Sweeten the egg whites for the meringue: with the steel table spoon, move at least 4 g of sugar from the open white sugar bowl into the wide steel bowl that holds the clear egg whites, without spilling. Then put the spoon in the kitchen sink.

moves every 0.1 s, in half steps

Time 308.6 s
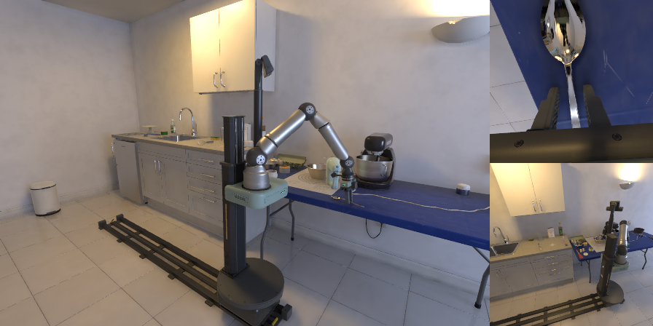C513 R646636572507599493571500571029e584509589

R497500502528500527500
R496500505528500527500
R497498502527500525500
R498498501527500525500
R500498500528500527500
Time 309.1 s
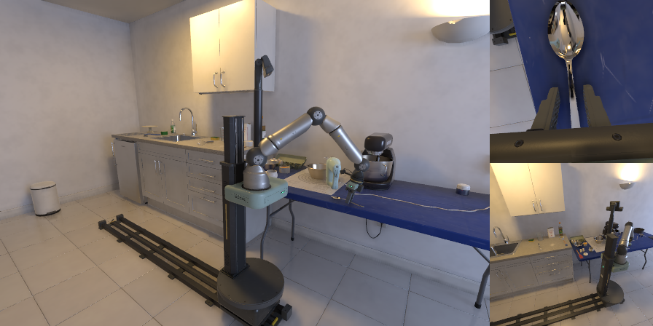C513 R645636573482597518570500571029e592516574

R502498499526500528500
R503498498526500528500
R504500495527500525500
R505500494527500525500
R505498494528500527500
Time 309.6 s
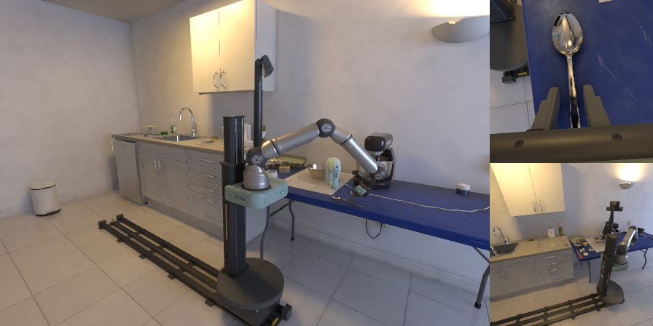C513 R646635572459582541570500571029e600531562

R507500495525500526500
R505500494524500525500
R503500498520500518500
R502500496513500513500
R502500499507500507500
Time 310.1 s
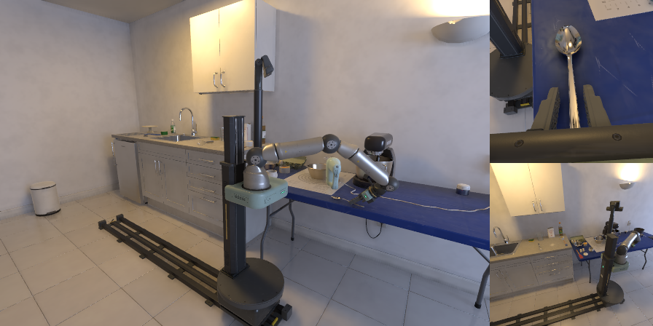C513 R648635570445563555570500571029e605550553

hold
hold
hold
R501502502
R501504502499498498471
hold
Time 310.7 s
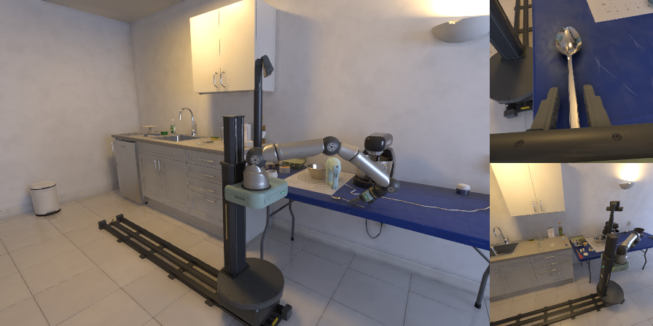C513 R648635570444562555570500572026e606551553

R502504503
hold
hold
hold
R499504503500500500500
Re498502487
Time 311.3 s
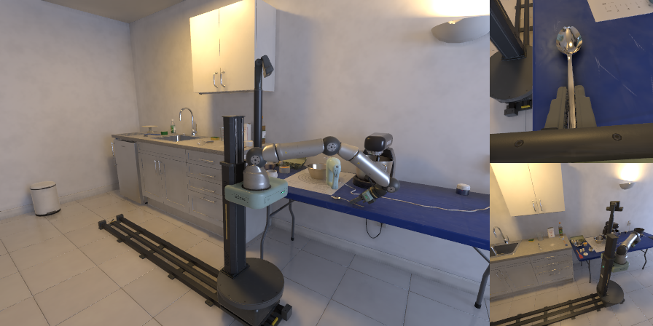C513 R648635570444562555570500572008e606551553

Re496502473
Re494502470
Re494504470
R498492501
R498472501
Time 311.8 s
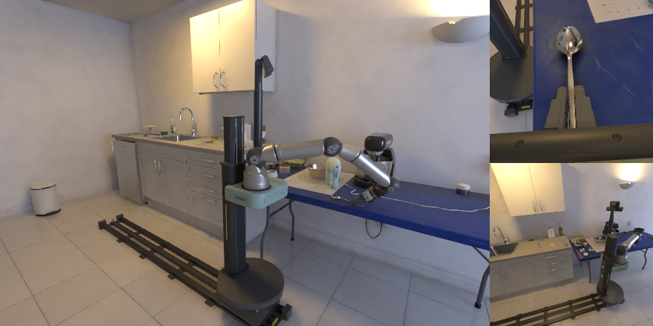C513 R648634571444562555570500572009e604551547

R495444506
R488424511499500498500
R469428529495502496500
R445446550491502494500
R431462562490502492500
